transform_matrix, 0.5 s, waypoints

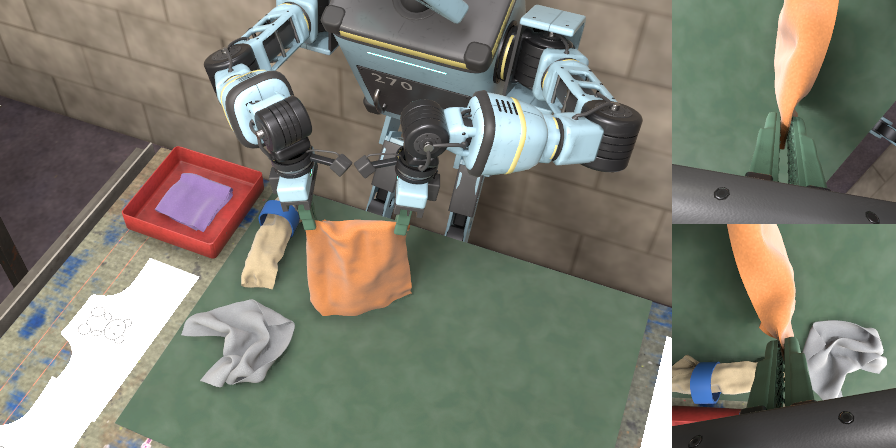R 593 0 1083, 3 18 -98, 93 35 10, 4. L 537 148 1083, 13 -10 -99, -93 -36 -8, 9. Base. Camera 1406 489 2158, -58 -31 -75, -44 90 -3
right matrix: -0.360 0.932 0.034 0.593 0.920 0.349 0.178 0.000 0.154 0.095 -0.984 1.083; gripper: 0.004
left matrix: 0.342 -0.931 0.129 0.537 -0.929 -0.356 -0.104 0.148 0.143 -0.085 -0.986 1.083; gripper: 0.009
base: 0.000 0.000 0.000

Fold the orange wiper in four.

right matrix: -0.263 0.962 0.079 0.600 0.947 0.242 0.210 -0.005 0.183 0.130 -0.974 1.123
left matrix: 0.235 -0.957 0.170 0.557 -0.958 -0.258 -0.127 0.151 0.166 -0.133 -0.977 1.121; gripper: 0.006
